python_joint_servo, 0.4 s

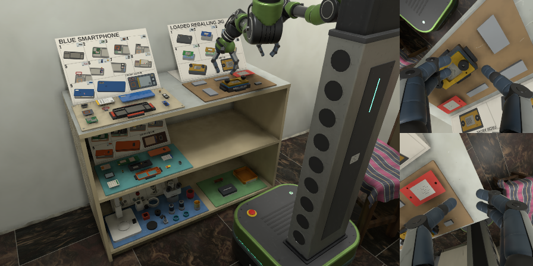R joints 12 11 78 39 -79 100, 554 -250 880, 0 0 -100, -44 -90 0, 32, tips 0 -25 145, 12 24 147, -12 24 147. L joints -27 2 87 -36 -76 -108, 481 81 872, -3 -3 -100, 76 65 -4, 50, tips 0 34 145, 12 -33 147, -12 -33 147. Torso joints 772. Base. Camera -633 920 1365, 73 -45 -52, -53 -85 0
right.servo_j([0.205, 0.187, 1.353, 0.687, -1.381, 1.741])
right.gripper.move(0.032)
right.move_thumb(0.000, -0.025, 0.145)
right.move_index(0.012, 0.024, 0.147)
right.move_middle(-0.012, 0.024, 0.147)
left.servo_j([-0.469, 0.040, 1.518, -0.621, -1.320, -1.879])
left.gripper.move(0.050)
left.move_thumb(0.000, 0.034, 0.145)
left.move_index(0.012, -0.033, 0.147)
left.move_middle(-0.012, -0.033, 0.147)
torso.move(0.772)
base.move(0.000, 0.000, 0.000)

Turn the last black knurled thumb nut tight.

right.servo_j([0.205, 0.189, 1.350, 0.687, -1.380, 1.740])
right.move_thumb(0.000, -0.026, 0.145)
right.move_index(0.012, 0.025, 0.146)
left.servo_j([-0.324, -0.143, 1.794, -0.568, -1.331, -2.066])
left.move_index(0.012, -0.033, 0.146)
